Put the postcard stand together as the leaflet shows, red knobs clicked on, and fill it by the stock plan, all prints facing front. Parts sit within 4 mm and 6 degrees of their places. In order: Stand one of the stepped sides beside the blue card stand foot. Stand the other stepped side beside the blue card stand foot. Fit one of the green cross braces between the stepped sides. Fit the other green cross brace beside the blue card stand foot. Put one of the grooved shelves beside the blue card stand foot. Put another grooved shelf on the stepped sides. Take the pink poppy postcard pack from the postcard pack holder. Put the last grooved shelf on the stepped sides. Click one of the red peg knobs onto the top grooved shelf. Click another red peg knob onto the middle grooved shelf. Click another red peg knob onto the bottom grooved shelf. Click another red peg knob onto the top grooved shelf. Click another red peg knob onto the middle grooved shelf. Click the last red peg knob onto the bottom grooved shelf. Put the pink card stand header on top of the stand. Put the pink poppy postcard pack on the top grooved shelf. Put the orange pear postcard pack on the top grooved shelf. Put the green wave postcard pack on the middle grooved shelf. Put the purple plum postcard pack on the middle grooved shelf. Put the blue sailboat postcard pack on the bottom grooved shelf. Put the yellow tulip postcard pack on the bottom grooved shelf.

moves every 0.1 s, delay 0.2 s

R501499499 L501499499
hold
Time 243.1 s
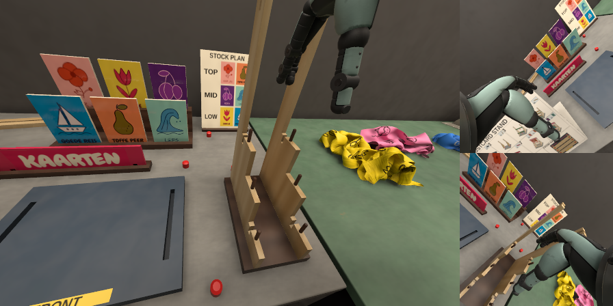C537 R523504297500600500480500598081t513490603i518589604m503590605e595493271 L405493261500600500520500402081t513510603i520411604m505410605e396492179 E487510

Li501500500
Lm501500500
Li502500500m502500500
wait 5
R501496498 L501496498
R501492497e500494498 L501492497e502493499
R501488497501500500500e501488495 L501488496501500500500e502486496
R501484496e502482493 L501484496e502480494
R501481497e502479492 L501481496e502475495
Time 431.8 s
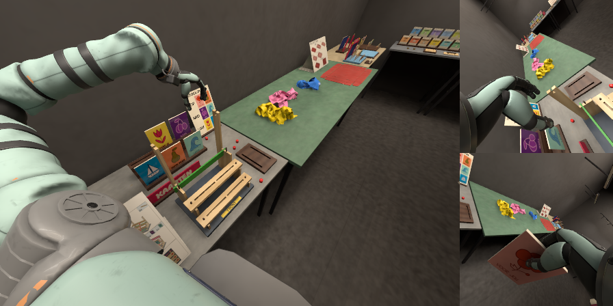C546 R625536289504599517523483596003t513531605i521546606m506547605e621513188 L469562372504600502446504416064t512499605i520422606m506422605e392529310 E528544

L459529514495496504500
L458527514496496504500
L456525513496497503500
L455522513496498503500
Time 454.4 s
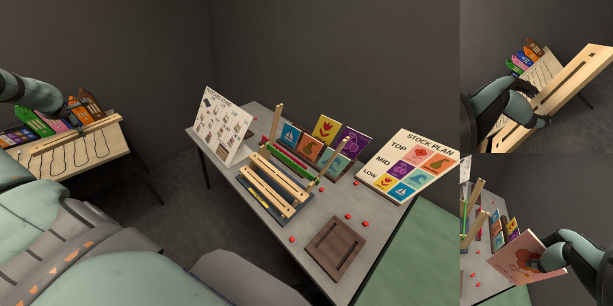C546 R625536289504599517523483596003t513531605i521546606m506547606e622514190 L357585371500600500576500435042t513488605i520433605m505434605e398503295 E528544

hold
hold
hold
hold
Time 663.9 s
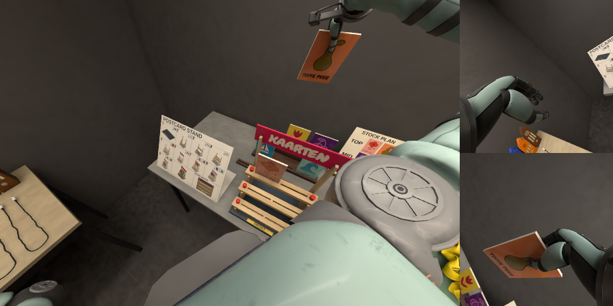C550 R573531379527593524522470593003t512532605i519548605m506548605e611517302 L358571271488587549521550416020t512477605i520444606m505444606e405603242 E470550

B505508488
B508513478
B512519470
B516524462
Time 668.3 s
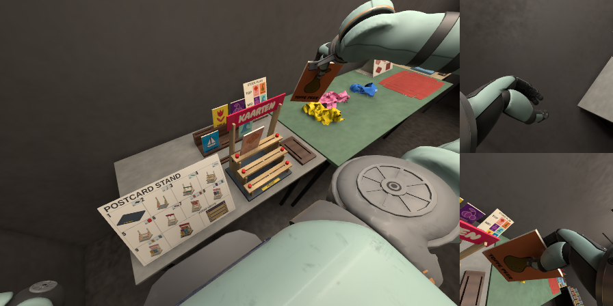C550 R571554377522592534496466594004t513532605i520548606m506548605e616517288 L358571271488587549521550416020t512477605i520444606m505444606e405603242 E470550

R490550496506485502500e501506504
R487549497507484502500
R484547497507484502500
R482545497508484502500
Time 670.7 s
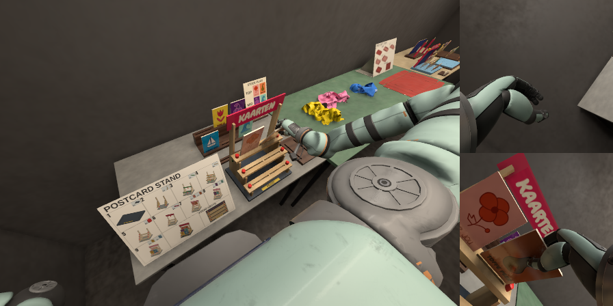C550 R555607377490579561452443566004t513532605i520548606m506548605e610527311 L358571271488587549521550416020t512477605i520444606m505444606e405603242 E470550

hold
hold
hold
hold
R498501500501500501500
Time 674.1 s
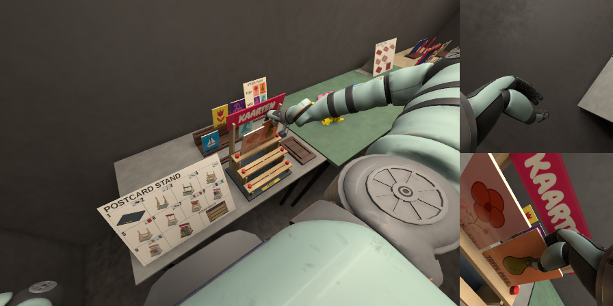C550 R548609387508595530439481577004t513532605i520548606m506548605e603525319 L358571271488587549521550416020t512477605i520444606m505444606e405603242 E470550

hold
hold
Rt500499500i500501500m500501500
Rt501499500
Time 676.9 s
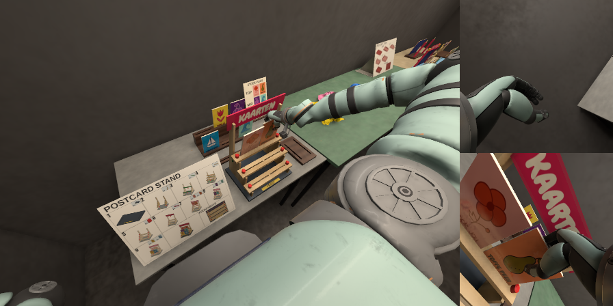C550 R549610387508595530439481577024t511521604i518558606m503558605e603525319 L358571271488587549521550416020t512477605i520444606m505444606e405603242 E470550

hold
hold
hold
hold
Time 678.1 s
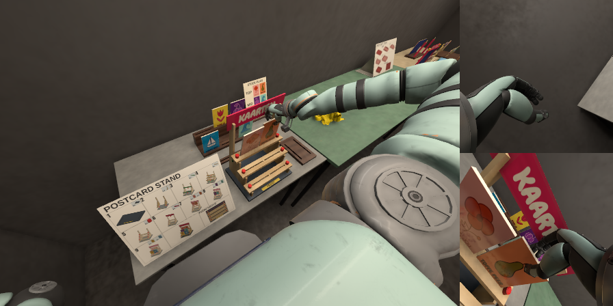C550 R547599386508595530439481577024t511521604i517558606m503558605e606523314 L358571271488587549521550416020t512477605i520444606m505444606e405603242 E470550

R505463494495501504500
R509456494493501506500
R508452503492502508500
R504451514492502509500
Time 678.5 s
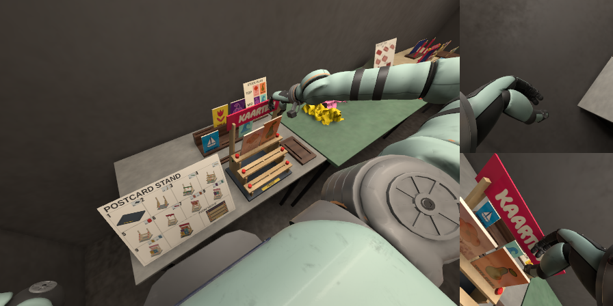C550 R549583384504597524441483579024t511521604i517558606m503558605e612523306 L358571271488587549521550416020t512477605i520444606m505444606e405603242 E470550

R498452520493503509500
R495456521495504509500
R495470514497504508500
R497483506498503507500
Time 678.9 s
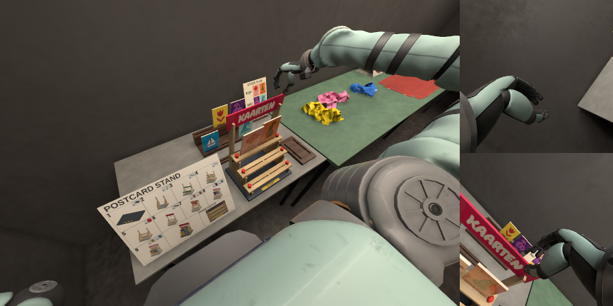C550 R549563392491599514447484583024t511521604i517558606m503558605e609521308 L358571271488587549521550416020t512477605i520444606m505444606e405603242 E470550

R500492501499502504500
hold
hold
hold
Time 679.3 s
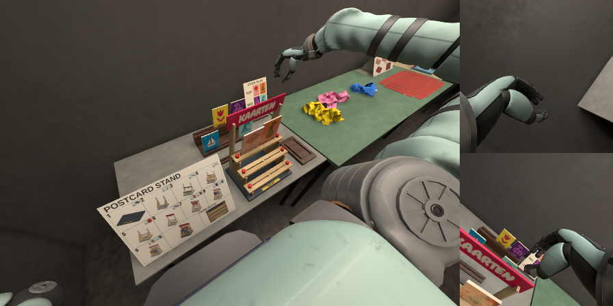C550 R548558394485598512450482585024t511521604i517558606m503558605e609520309 L358571271488587549521550416020t512477605i520444606m505444606e405603242 E470550

hold
hold
R500499499
hold
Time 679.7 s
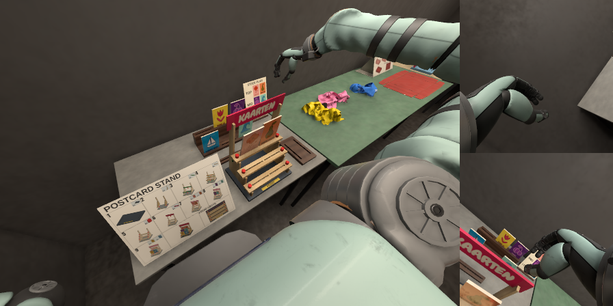C550 R548559394485598512450482585024t511521604i517558606m503558605e609520309 L358571271488587549521550416020t512477605i520444606m505444606e405603242 E470550

R500499498
hold
hold
hold
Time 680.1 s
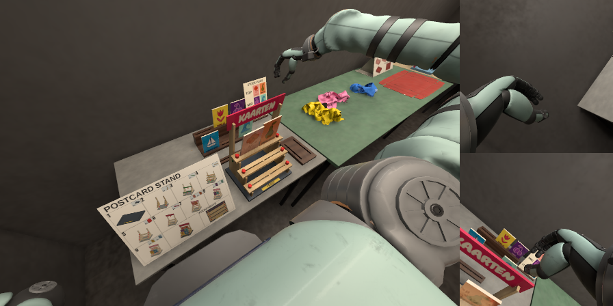C550 R548559394485598512450482585024t511521604i517558606m503558605e609520309 L358571271488587549521550416020t512477605i520444606m505444606e405603242 E470550

B500497503
B499487512
B499473524
B499459535
B499450543
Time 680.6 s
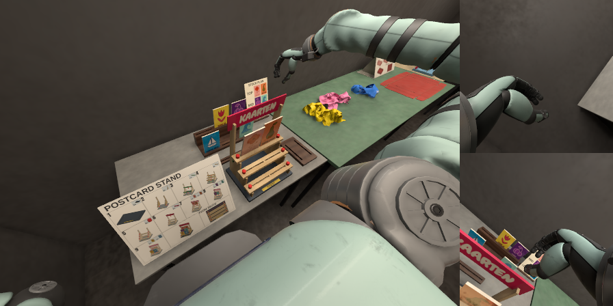C550 R548558394486598512450482585024t511521604i517558606m503558605e612520313 L359572271489586549521550416020t512477605i520444606m505444606e410603243 E470550

B499444548
B500442550
B500444549
B499450544
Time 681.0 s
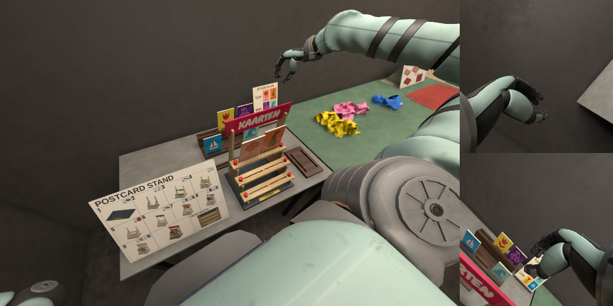C550 R548559394485598512451482585024t511521604i517558606m503558605e609520313 L359570271488586549521550416020t512477605i520444606m505444606e407603242 E470550

B499459536
B500472525
B500486513
hold
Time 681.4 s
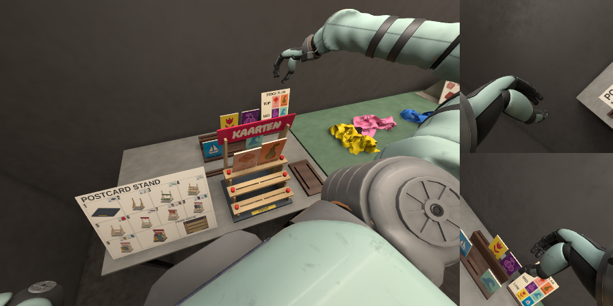C550 R547559394485598512450482585024t511521604i517558606m503558605e607520310 L357570270488587549521550416020t512477605i520444606m505444606e404603240 E470550

hold
hold
hold
hold
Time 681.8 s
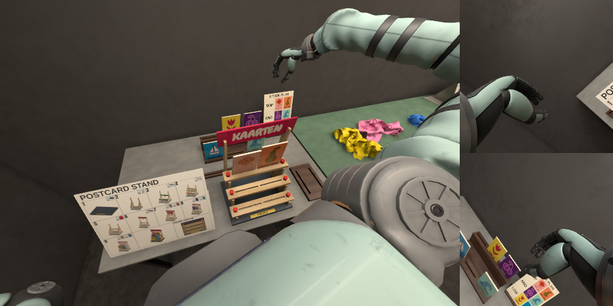C550 R547559394485598512450482585024t511521604i517558606m503558605e609520309 L358571270488586549521550416020t512477605i520444606m505444606e405603242 E470550

hold
hold
hold
hold
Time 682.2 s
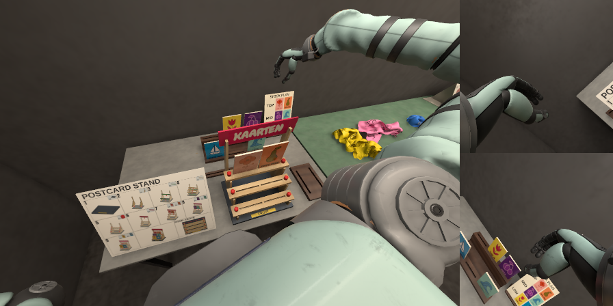C550 R548559394485598512450482585024t511521604i517558606m503558605e608520309 L358571271488587549521550416020t512477605i520444606m505444606e405603242 E470550

R498495497500501500500
R497487497500504500500
R495483498499508501500
R487499503498511502500
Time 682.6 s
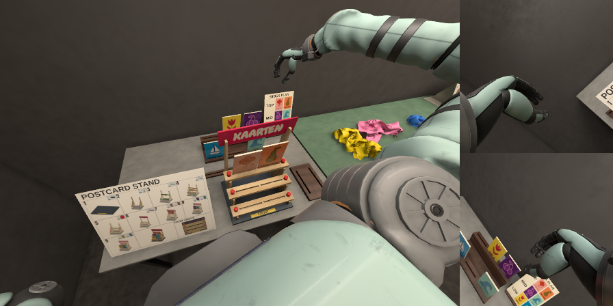C550 R548558394485598512452482586024t511521604i517558606m503558605e609520309 L358571271488587549521550416020t512477605i520444606m505444606e405603242 E470550

R479519510497512503500
R476532516497509504500
R478536521498506505500
R481538523498505506500
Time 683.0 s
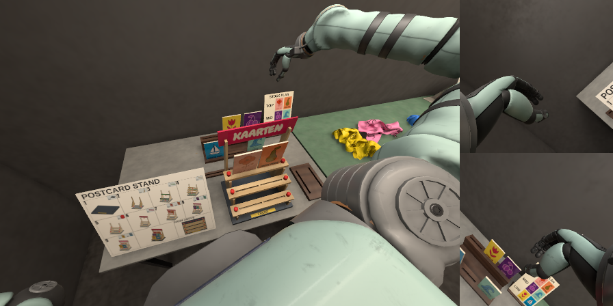C550 R541561397483598511467484593024t511521604i517558606m503558605e603518316 L358571271488587549521550416020t512477605i520444606m505444606e405603242 E470550

R485539524498504506500
R490540524498503507500
R494542523498503507500e476513524
R499543521497502508500
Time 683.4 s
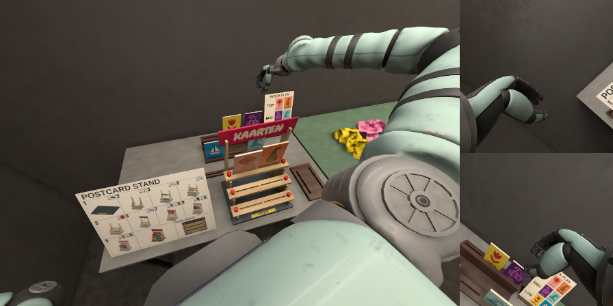C550 R533579408475597508474486596024t511521604i517558606m503558605e593521327 L358571271488587549521550416020t512477605i520444606m505444606e405603241 E470550

R503544519497501509500
R509546515497501509500
R515547510497501509500
R521546504496500510500
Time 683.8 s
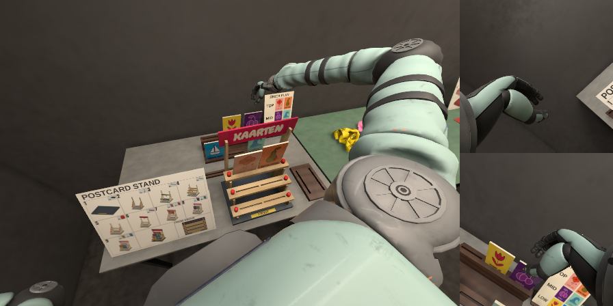C550 R532599417464593503478488597024t511521604i517558606m503558605e587535335 L358571271488587549521550416020t512477605i520444606m505444606e406603242 E470550

R525544499496499511500
R528542493495499512500e507561488
R528539490495499512500e502559485
R527534488494498512500e493551488
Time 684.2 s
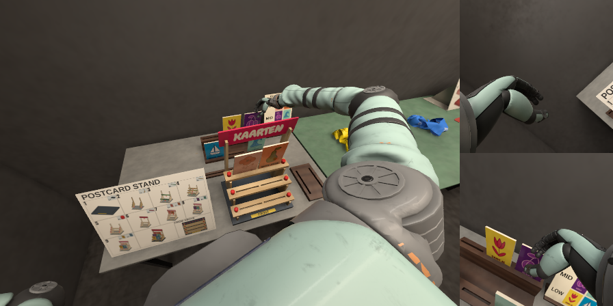C550 R540620418450586496479492597024t511521604i517558606m503558605e590560332 L358571270488587549521550416020t512477605i520444606m505444606e405603241 E470550

R523527488493497512500e482540495
R513517492494498510500e476525502
R505508495496499507500e478512506
R501501497498499504500e487504505
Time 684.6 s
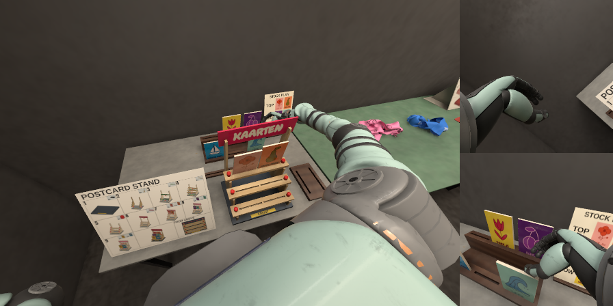C550 R551634413435575485476498597024t511521604i517558606m503558605e583578330 L358571271488587549521550416020t512477605i520444606m505444606e405603242 E470550

hold
hold
hold
hold
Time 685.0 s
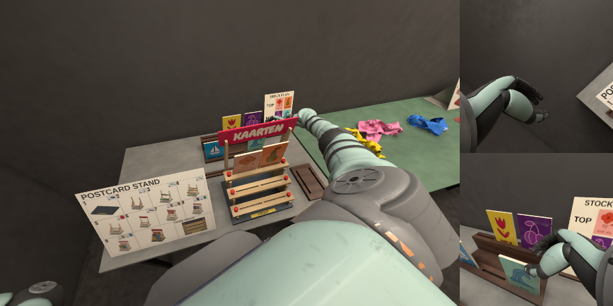C550 R552635412431571483475500597024t511521604i517558606m503558605e581579331 L358571271488587549521550416020t512477605i520444606m505444606e405603241 E470550

hold
hold
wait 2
R499497498
hold
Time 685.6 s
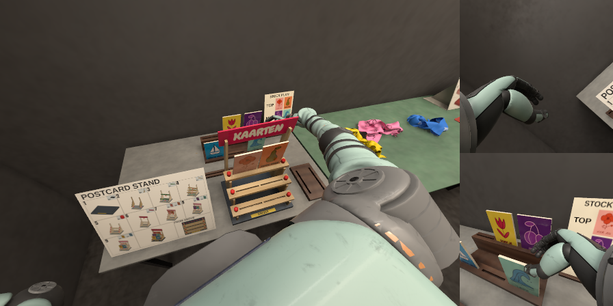C550 R551635412431571483475500597024t511521604i517558606m503558605e581578331 L358571271488587549521550416020t512477605i520444606m505444606e405603241 E470550

hold
hold
R500498499
hold
hold
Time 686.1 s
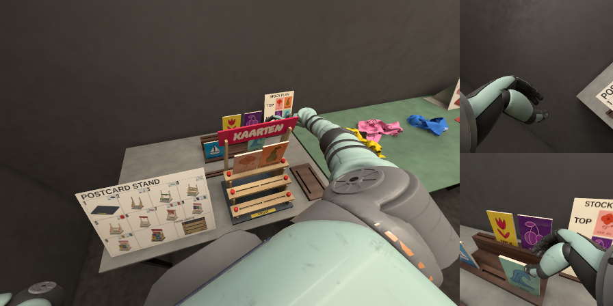C550 R551635412431571483475500597024t511521604i517558606m503558605e581578331 L358571271488587549521550416020t512477605i520444606m505444606e405603241 E470550

hold
hold
R493506497t501501500i502498499m502500500
R486513495t502505499i502496499m502498499
R484515495t501502500i502497500m502498500e489513498
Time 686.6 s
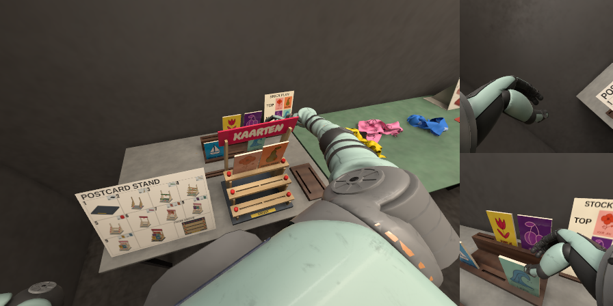C550 R550636412431571483475500597024t511521604i518558606m504558605e580579331 L358571271488587549521550416020t512477605i520444606m505444606e405603241 E470550

R484515495t501502500i501500500m501499500e486514498
R486514495t501505499i500498499m500498499e488512498
R488511495t500499500i500499500m500499500e490509498
R492506496t500503500i500497500m500498500
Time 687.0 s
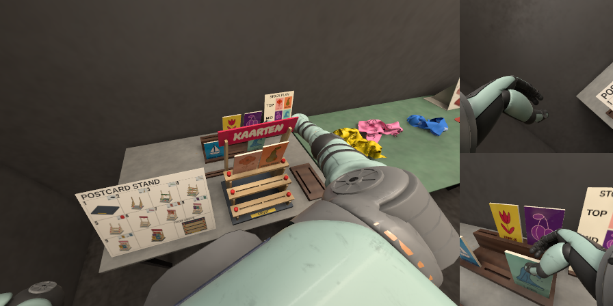C550 R543644410431571482475500597018t513525604i520555605m505556605e576585330 L358571271488587549521550416020t512477605i520444606m505444606e405603241 E470550

Rt500505499i500497500m500497500
Rt500499500i500501500m500500501
hold
Rt500499501i500498500m500498500
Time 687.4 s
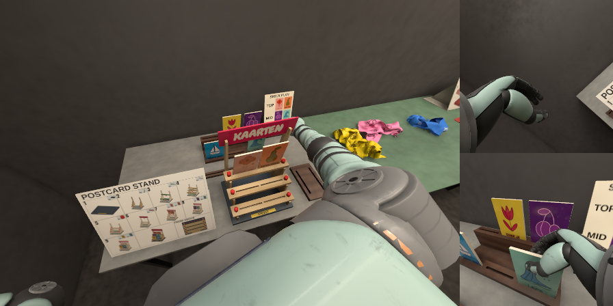C550 R541646410431571483475500597012t513528603i520552605m505554605e574586329 L358571271488587549521550416020t512477605i520444606m505444606e405603241 E470550

Rt500502501m500494500
Ri500496500
Rt500504500i500496500m500495500
Rt500505500i500496500m500494500
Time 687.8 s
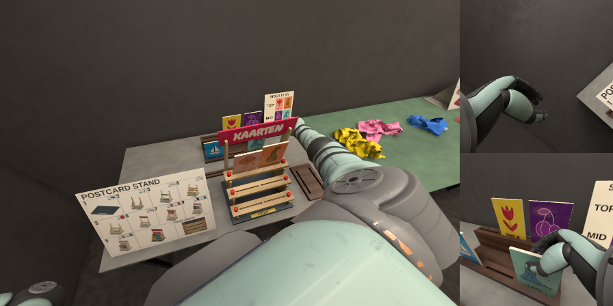C550 R541646410431571483475500597010t513527605i520551605m505550606e574586329 L358571271488587549521550416020t512477605i520444606m505444606e405603241 E470550

Rt500505500i500496500m500494500
Rt500505500i500496500m500494500
Rt500499500i500496500m500500499
Ri500495500
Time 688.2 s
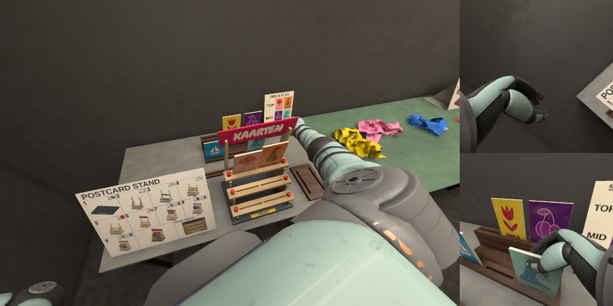C550 R541646410431571483475500597003t513530605i520547605m506546607e574586329 L358571271488587549521550416020t512477605i520444606m505444606e405603241 E470550

Rt500506498i500499499m499496498
R500498499
R500493499i500501499
R500488499
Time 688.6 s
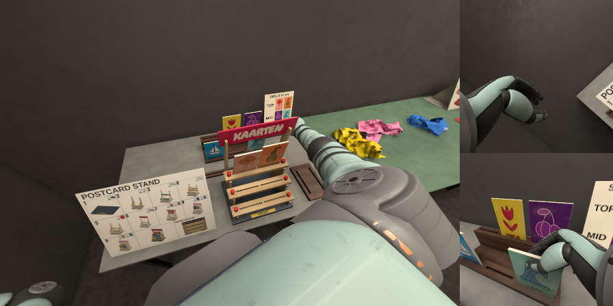C550 R541646410431571483475500597003t513530605i520545605m505545606e574586329 L358571271488587549521550416020t512477605i520444606m505444606e405603241 E470550

R501483498
R500480498
R500480498
R500482498
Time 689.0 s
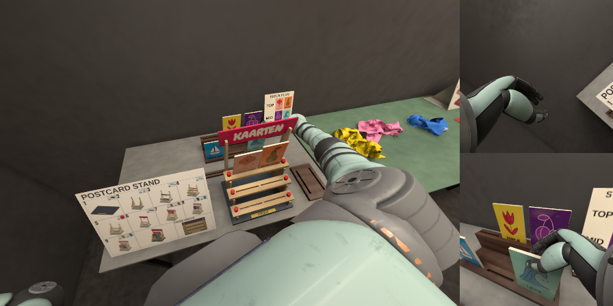C550 R541640410432571483475500597003t513530605i520546605m505545606e581584327 L358571271488587549521550416020t512477605i520444606m505444606e405603241 E470550

R500489498
hold
hold
R499482498501498501500
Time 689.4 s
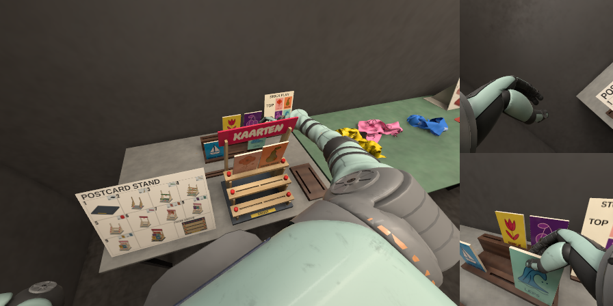C550 R541636410432571483475500597003t513530605i521547605m505545606e584583326 L358571271488587549521550416020t512477605i520444606m505444606e405603242 E470550

R499466496502497501500
R499455493502497501500
R499449490502497502500e526473495
R499446488502497502500
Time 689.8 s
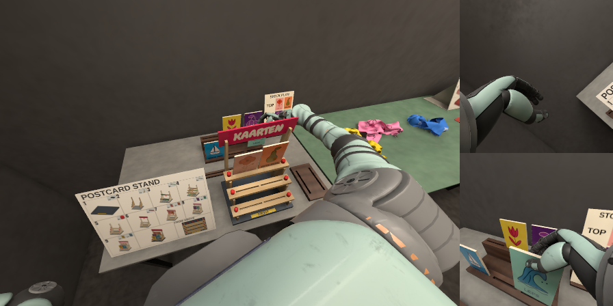C550 R541624408431570482472497596003t513530605i521547605m505545606e591578324 L358571271488587549521550416020t512477605i520444606m505444606e405603241 E470550

R498446487502497502500
R498446485502497502500
R498446484502497502500
R499448482502497502500
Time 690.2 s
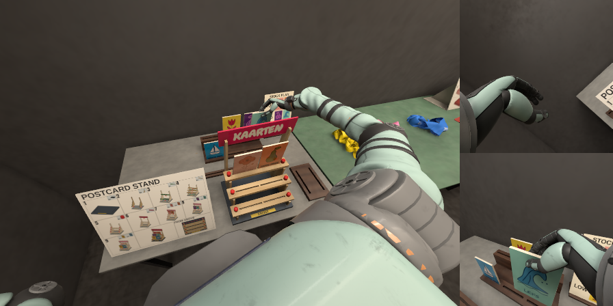C550 R540600403431570482468493595003t513530605i521547605m505545606e602564321 L358571271488587549521550416020t512477605i520444606m505444606e405603242 E470550

R501448480502498502500e515476489
R502448479502498502500e514482486
R502449478502498502500e513484485
R503450476502498502500e513483484
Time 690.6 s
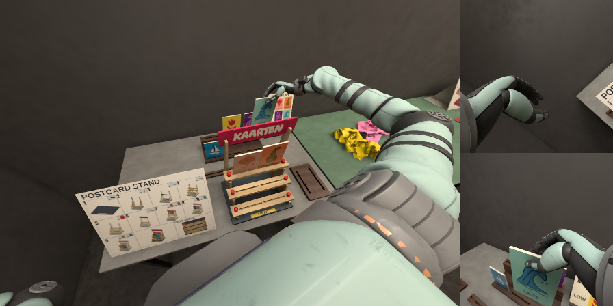C550 R540578395430569482466490593003t513530605i521547605m505545606e610553315 L358571271488587549521550416020t512477605i520444606m505444606e405603242 E470550

R503451473503498502500e512490482
R504453470503498502500e512493481 Le501499502
R507455467503498502500e512495479
R509461463504497502500e513506478 Le501500500
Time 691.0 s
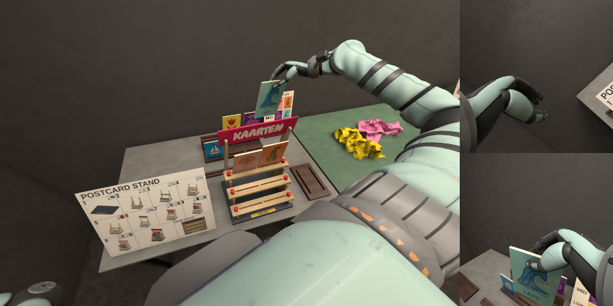C550 R541557384429568483464485592003t513530605i521547605m505545606e615546307 L358571271488587549521550416020t512477605i520444606m505444606e405603242 E470550

R512466459505498502500
R514476454505499503500
R516486451505499503500
R517502451506499503500
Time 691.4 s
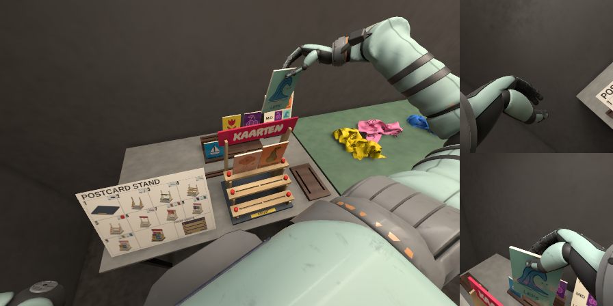C550 R546543367427567487462477590003t513530605i521547605m505545606e621552296 L358571271488587549521550416020t512477605i520444606m505444606e405603242 E470550

R516516453506499502500
R514527457505500502500
R512535462505500502500
R509540467505500502500
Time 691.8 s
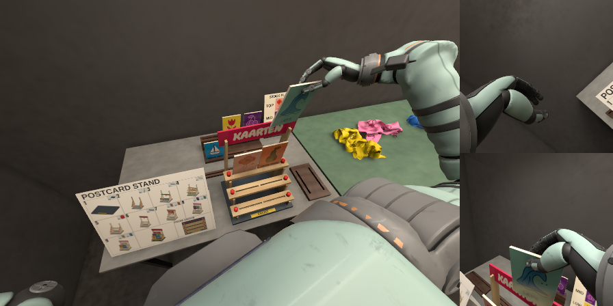C550 R552550347425566493464468587003t513530605i521547605m505545606e623570277 L358571271488587549521550416020t512477605i520444606m505444606e405603242 E470550

R506543471504501501500e482537450
R504546475503501500500e479532451
R503548477504501500500
R501549480504502501500
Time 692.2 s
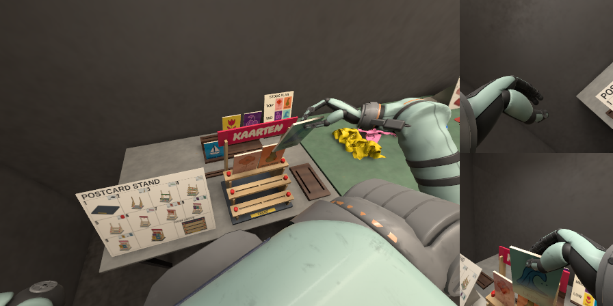C550 R555569334424565499466461585003t513530605i521547605m505545606e615588255 L358571271488587549521550416020t512477605i520444606m505444606e405603242 E470550

R499548483504502500500
R498549486504502499500
R497550489504503499500
R495549492504503500500e465512476
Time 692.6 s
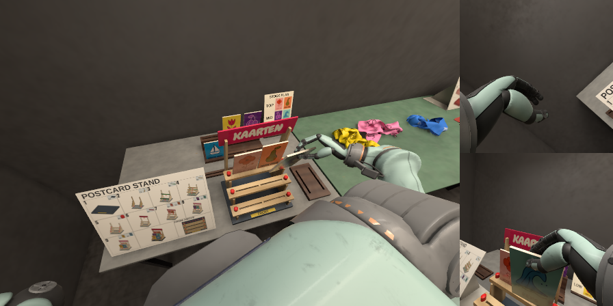C550 R554592326423564507469454584003t513530605i521547605m505545606e596601238 L358571271488586549521550416020t512477605i520444606m505444606e405603242 E470550

R495546495503503499500e479502481
R496537499503503498500e490498488
R498525502502503499500e496498494
R500512502501502499500t500505499i499497499e499499498
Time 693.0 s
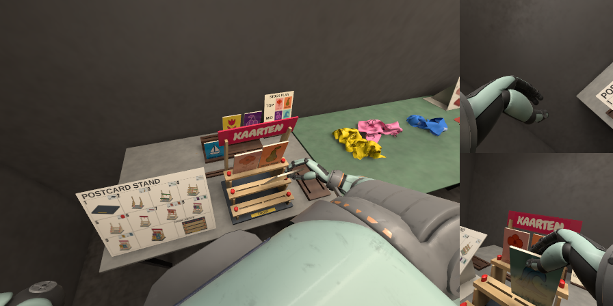C550 R552612324424563514473450582003t513530605i521547605m505545606e585605229 L358571271488586549521550416020t512477605i520444606m505444606e405603242 E470550

Re501500500
R500499500
hold
hold
